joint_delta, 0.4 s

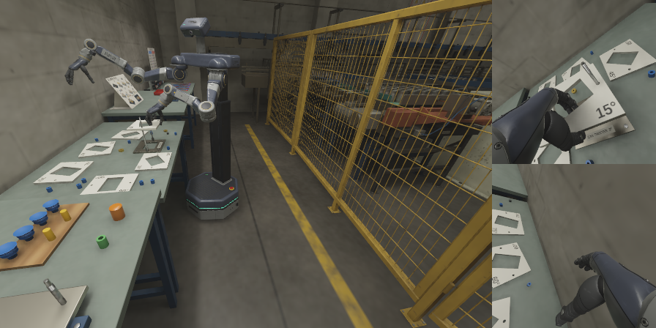R joints 39 90 -29 40 45 -89 -14, 657 -449 1179, -1 0 -100, 100 0 -1, 96, tips 15 -12 123, 21 106 124, 4 106 125, -13 107 122, -28 104 102. L joints 29 62 -86 112 35 -76 48, 439 -10 960, 4 -3 -100, -85 52 -5, 39, tips 15 -18 124, 24 -73 126, 7 -71 125, -10 -43 56, -22 -41 51. Torso joints 606. Base. Camera 1022 1231 1380, -68 -55 -49, -64 76 4

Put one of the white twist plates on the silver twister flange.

R500499500501500500500500i500500500r500500500 L546417391449390606504484t505467491i498519495m499517493r500500500l501501501 B500500500
